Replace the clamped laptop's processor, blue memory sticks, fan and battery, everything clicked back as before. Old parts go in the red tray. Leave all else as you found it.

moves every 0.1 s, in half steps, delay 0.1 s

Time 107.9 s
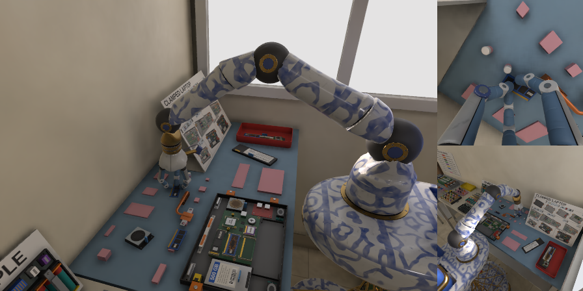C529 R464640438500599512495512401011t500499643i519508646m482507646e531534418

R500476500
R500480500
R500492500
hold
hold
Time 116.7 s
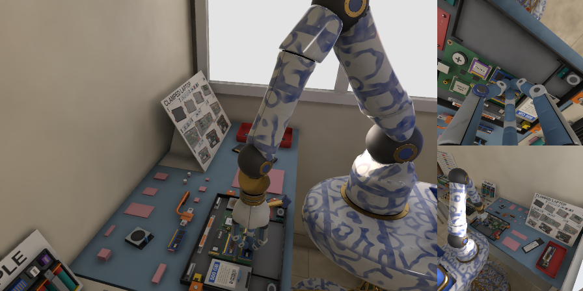C529 R519636371500600500477500403000t500493647i506504647m493504647e553502388

R501524502t500510495i488493493m512493493
R500530503t500521487i474485480m526486480
R498530501499500498500t500531478i464480465m536480465
R500530500t500531477i464479464m536479464
Rt500530478m535480465
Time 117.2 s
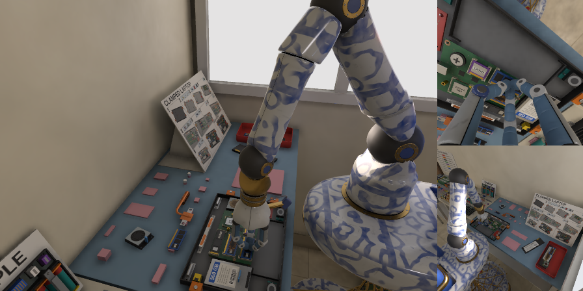C529 R519637371500600500477500403000t500495646i505503646m495503646e552502388

Ri465479465
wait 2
R498516501
R498504501
R500492500
R500480500
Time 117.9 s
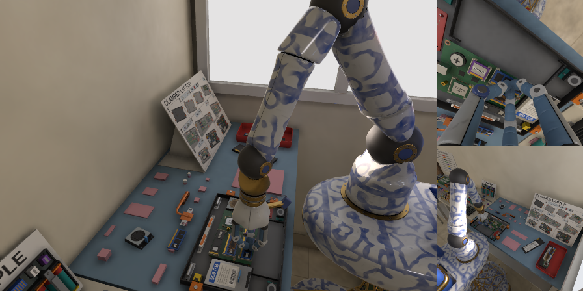C529 R519637371500600500477500403000t500495646i505503646m495503646e553502388

R500482500
hold
hold
R500500500
R498496501t500529479m535480466
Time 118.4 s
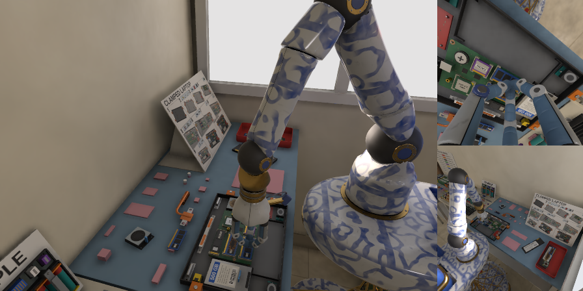C529 R519634371500600500477500403000t500495646i505503646m495503646e555501389

R485484510509502498500t500518487i475485478m525486478
R468474521515504496500t500496496i498499494m502499494
R455488527519504495500t500481500i516509500m485509500
R454508530519504495500t500480502i518511502m483511502
R470512520513502497500i515509503
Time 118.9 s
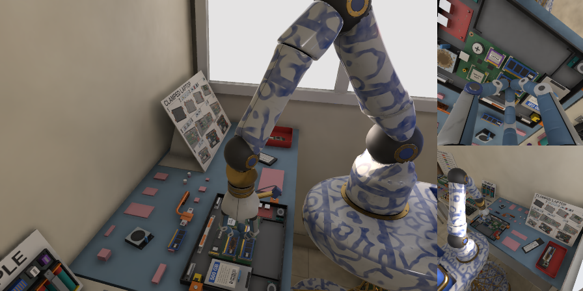C529 R510632377504599512475512404022t500479645i516509645m485509645e552503386

Rt500495501
Rm497501500
Rm499500500
R499502498
R499512498t500501500i499499500m501499500
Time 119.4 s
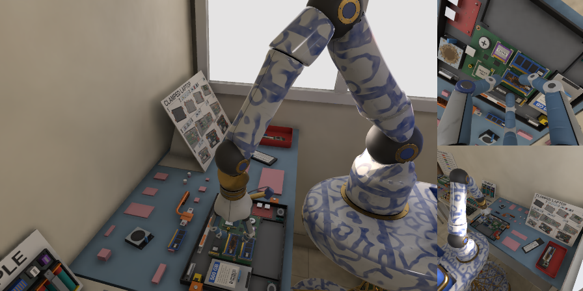C529 R509632378504599514474515404036t500474647i523513647m478513647e551504385

R499524498
R498526501
R500522503
hold
hold
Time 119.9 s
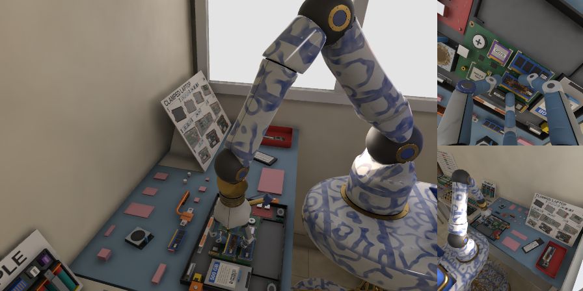C529 R509637378504599514474515404033t500475646i521512646m479512646e547506384

hold
Rt500505500i496498500m503498500
hold
Rt500505500i496498500m504498500
Rt500505500i501500500m500501500
R500502500t500505500
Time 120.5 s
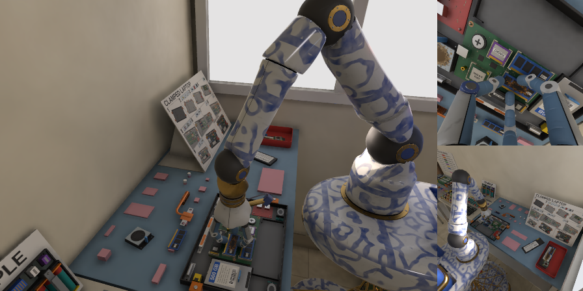C529 R509638378504599514474515404026t500481647i519511647m481511647e547507384

Rt500505500
Rt500505500
Rt500505500
Rt500505500
Rt500506499
Rt500507499
Rt500507499
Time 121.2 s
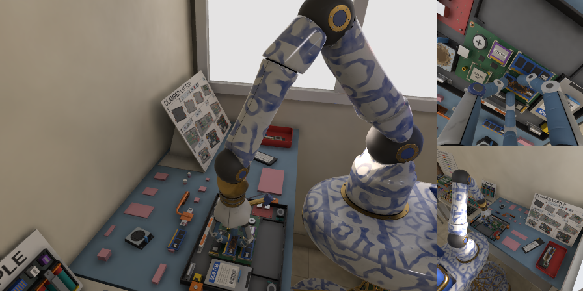C529 R509637378504599514474515405022t500489648i520511647m481512646e547506384

Rt500505497i496498498m504497498
R500504497t500508495i491495496m508495496
Rt500511493i487493494m512493494
Ri488494495
hold
Rm511494495
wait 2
R500498497
R500494497
R499492496
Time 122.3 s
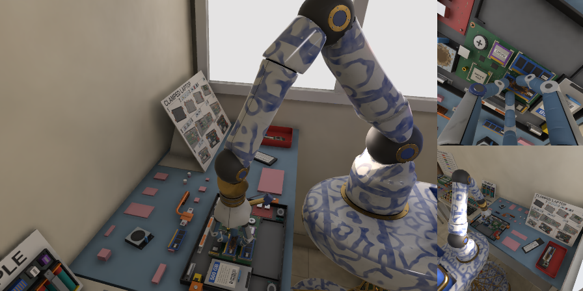C529 R509637378504599514474515405019t500489647i519510646m482510646e547506384

R500490497
hold
hold
hold
R500490500
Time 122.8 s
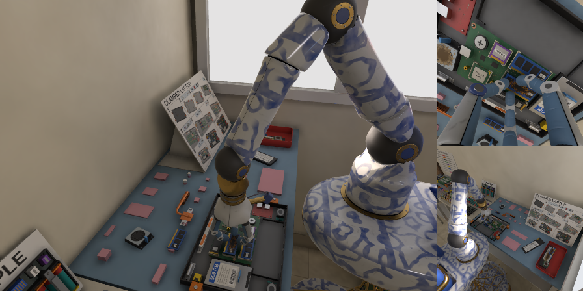C529 R509636378504599514474515404018t500490647i518510646m482510646e548506385

R500482500t500509496i491495496m509495496
R500486500t500508496i492496496m508495496
Ri492496497m508496497
Rt500507496i493496497m507496497
hold
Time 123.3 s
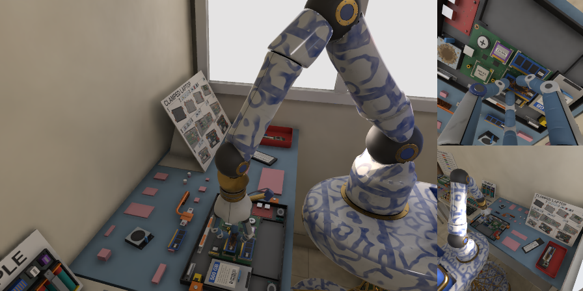C529 R509634378504599514474515404018t500490647i518510646m482510646e550504385

R501494504500502500500t500507497i493496497
R504472517498512501500
R509448536498522501500
R517444571497532503500
R521452602497538503500
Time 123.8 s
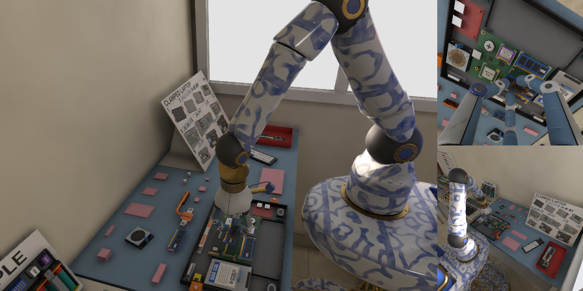C529 R510628382504599513466514407018t500490647i518510646m482511646e554501388

R525466619498538501500
R528476622498536501500
R528484622498536501500
R528488625500536500500
R528492625500534500500
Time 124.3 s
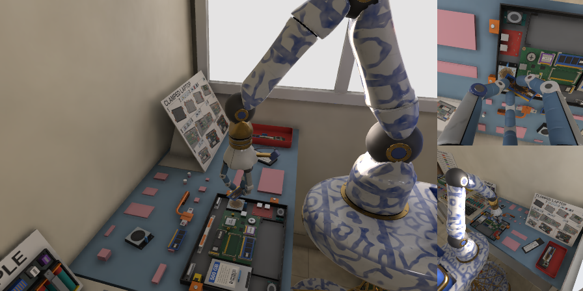C529 R517619415506599508434510425018t500490647i518510646m482511646e567495401

R528494625500534500500
R528496625500534500500
R528496625500532500500e492514540
R526498623500532500500
R528500622502532499500
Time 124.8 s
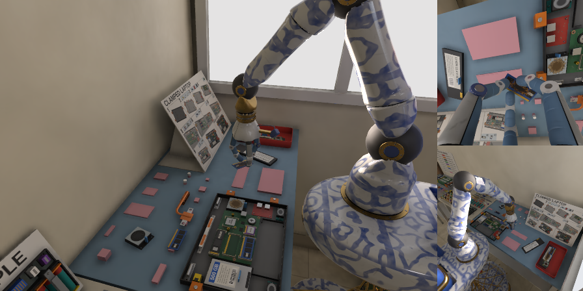C529 R524618445508600505416509446018t500490647i518510646m482511646e567497410

R528502622502532499500
R527502621500532500500
R527502618500532500500
R527504618502530499500
R526506613502530499500
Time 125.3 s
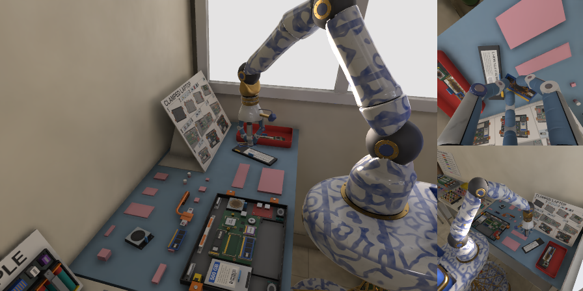C529 R532618480510600501403510476018t500490647i518510646m482511646e563507429

R525510612502530499500
R525512609502532499500
R524516605500532497500
R521520602500532497500
R520528597503530497500
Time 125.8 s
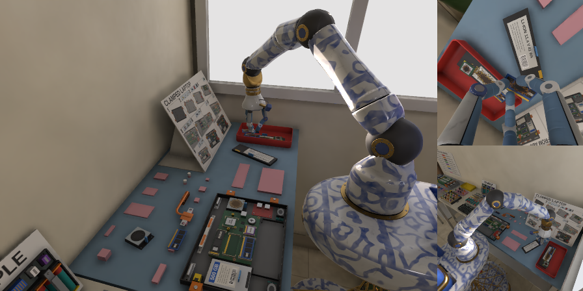C529 R539621509512599497401512505018t500490647i518510646m482511646e561525447

R518540578503530497500
R514548558502526499500
R505534532503516500500
R500512510503506500500
hold
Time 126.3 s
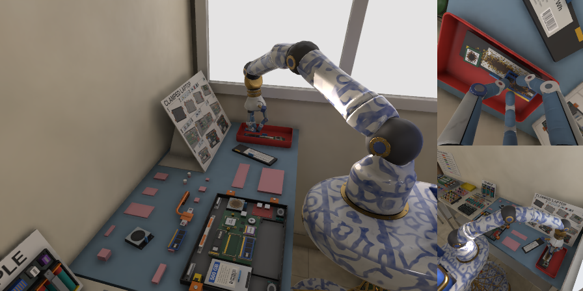C529 R542630525513599495404514526018t500490647i518510646m482511646e561540456

hold
R500516500
R500530500
R500532500
R500524500
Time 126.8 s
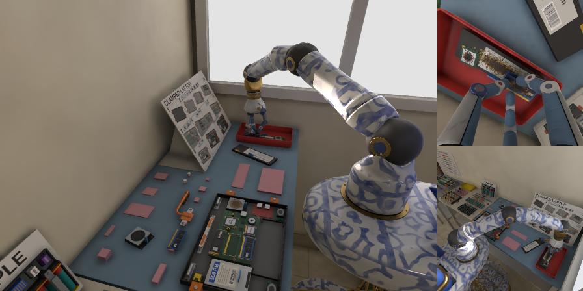C529 R542634525513599495404514526018t500490647i518510646m482511646e561542457

R500512500
hold
hold
Rt500505497i494497497m506496497
Rt500497499i498499499m502498499
Rt500488500i502501500m498501500
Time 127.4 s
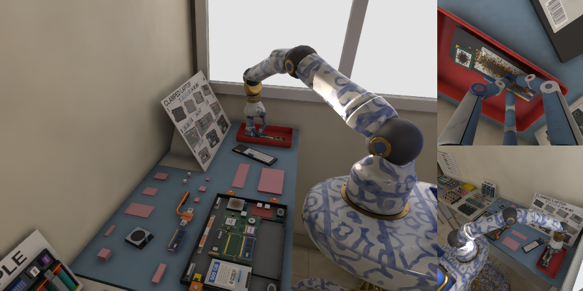C529 R542636525513599496404514526018t500490646i518510646m482511646e561543457

Rt500485501i503502501m496502501
Ri504503501m496503501
Rt500495500i503503501m496503501
Ri502503501m498502501
Ri501501501m500500501
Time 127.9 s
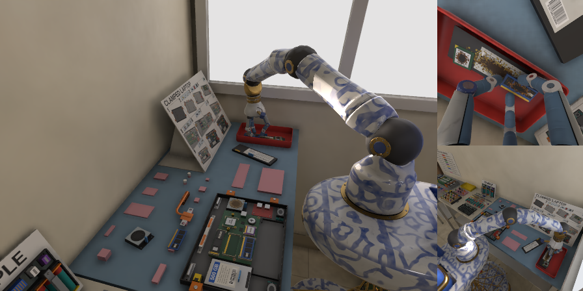C529 R542637525513599496404514526035t500475647i522513647m478513647e561543457

Ri499500500
Ri499499500
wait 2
R499480498t500499500i501500500m499501499
R499458496500498500500
R491438479498488501500
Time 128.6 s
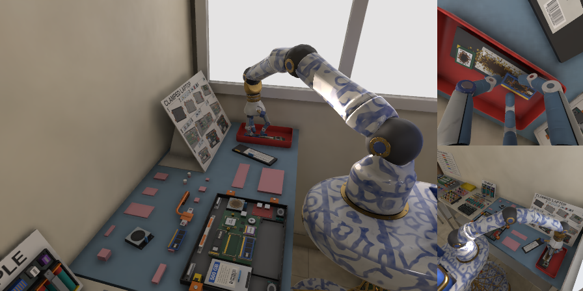C529 R542634525513599496404514526034t500475647i522513647m478513647e561542457

R478432458500478503500
R464440428500470503500
R455454405500464503500
R448468393500464503500
R446476387498466501500
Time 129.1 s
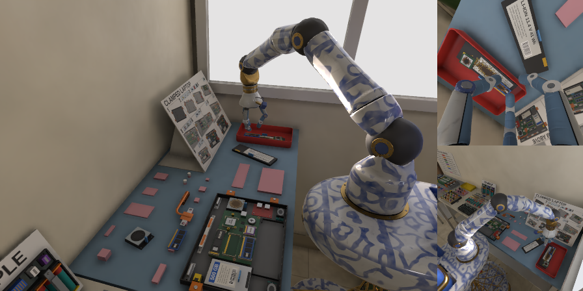C529 R532619505511599500401511498036t500474647i523513647m477513646e560519441

R446482387498468501500
R444488388498468501500
R444492388498468501500
R446494387498470501500
R447494388498470501500
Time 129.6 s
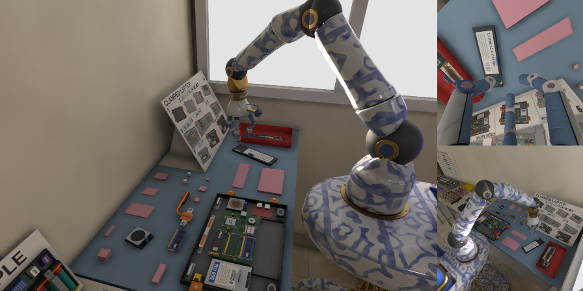C529 R518616475509600502405509470036t500474647i523513647m477513646e559508424

R446496387498470501500
R446498387498472501500
R446500387500472503500
R445500390500470503500
R447500391500470500500
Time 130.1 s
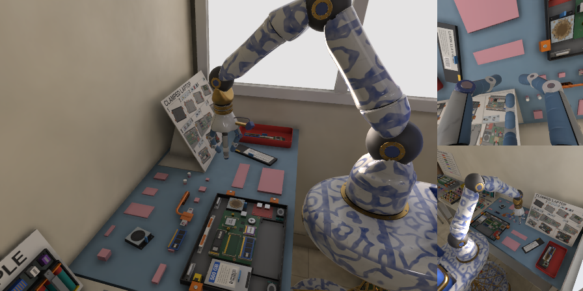C529 R505615448506600505415508447036t500474647i523513647m477513646e557504414

R448502393500472500500
R448506393500472500500
R449508394500472500500
R450508396501472502500
R453510399501470502500
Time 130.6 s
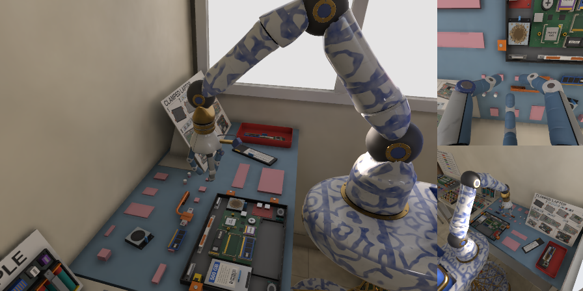C529 R491617419505600507432509427036t500474647i523513647m477513646e552504404

R453514402500470500500
R452518404500470500500
R454524406501470502500
R459532412503470500500
R462540420503470500500
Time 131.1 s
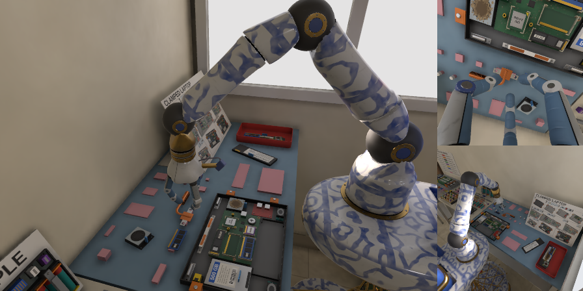C529 R477623391503599511457511410036t500474647i523513647m477513646e541512392

R469552437501472502500e461540465
R480558457500476500500
R491540479500484500500
R498514494
hold
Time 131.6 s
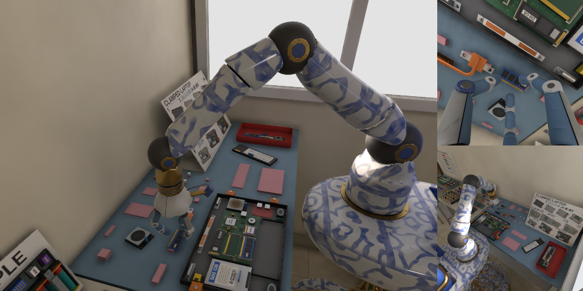C529 R472633381502599512474512404036t500474647i523513647m477513646e534520387

hold
hold
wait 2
R500500503
hold
hold
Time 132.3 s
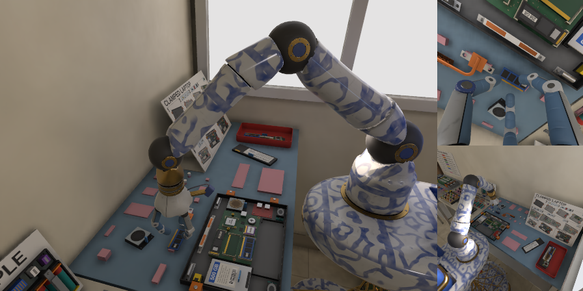C529 R472633381501599512474512404036t500474647i523513647m477513646e534520387

hold
R501512502502502499500
R501526504500502497500
R501528504
R500520503
R501510502
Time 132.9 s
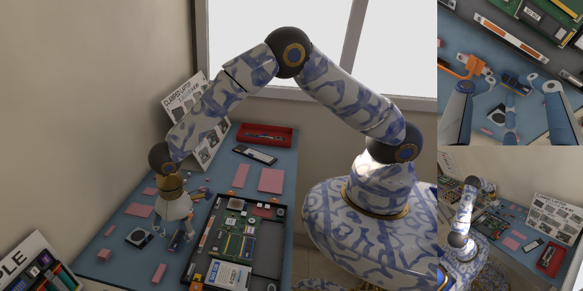C529 R473638382503599512473512404036t500474647i523513647m477513646e531523387

hold
hold
hold
Rt500505500i495497500m503498501
hold
Rt500505500i495497500m504498500
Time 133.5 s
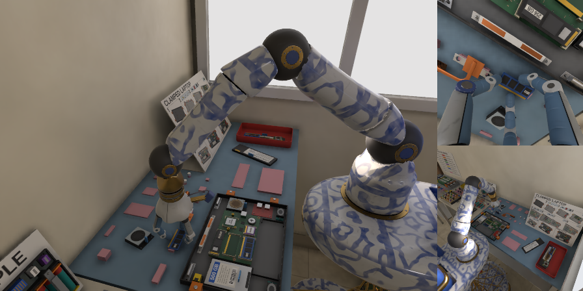C529 R473639382503599512473512404032t500477647i520511647m478513647e531523387

Rt500505500i494497500m505497500
Rt500505500i499500499m501500499
Rt500505500
Rt500501499i495498498m504498498
Rt500504498i491495497m508495497
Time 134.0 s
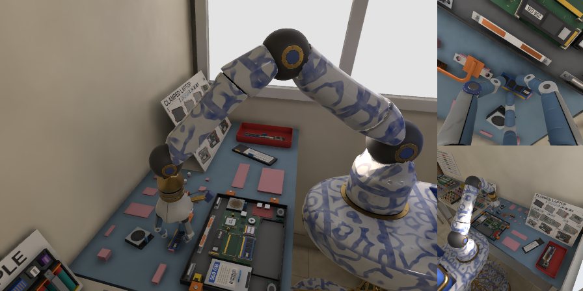C529 R473638382502599512473512404024t500483647i518510647m480512646e531523387

Rt500505497i489494496m510494497
Ri490495496
hold
hold
R500488500
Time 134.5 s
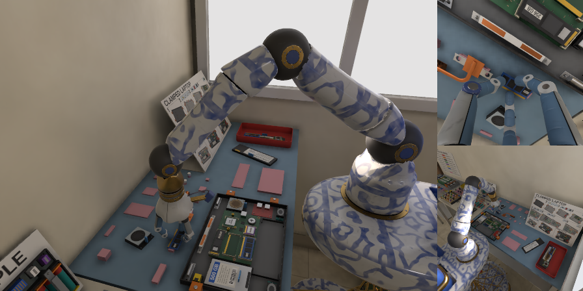C529 R473638382502599512473512404023t500482647i517508647m481510647e531523387

R500476500
R500480500
R500492500
hold
hold
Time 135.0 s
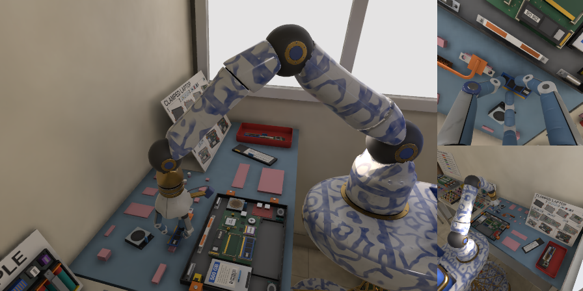C529 R473635382503599512473512404023t500482647i517508647m481510647e533521387

R523478497
R550462492
R584466488
R602482486499500498500
R610496482497500500500
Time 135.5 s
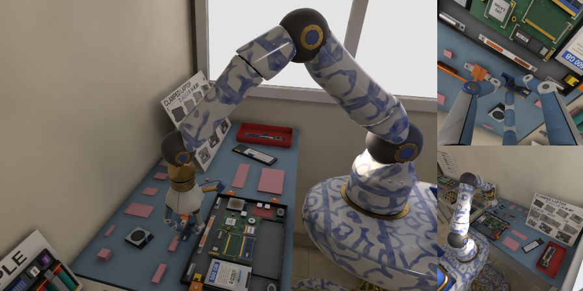C529 R482630381502599512473512404023t500482647i517508647m481510647e540513387

R608504484
R592518486499500498500
R569528490
R537522495
R512508498499500498500
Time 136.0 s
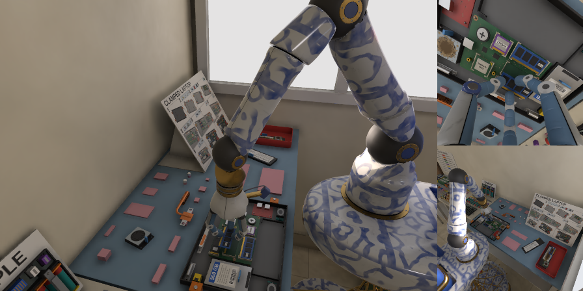C529 R508633377501599510473510404023t500482647i517508647m481510647e551503384

hold
hold
hold
hold
R502510499502500499500
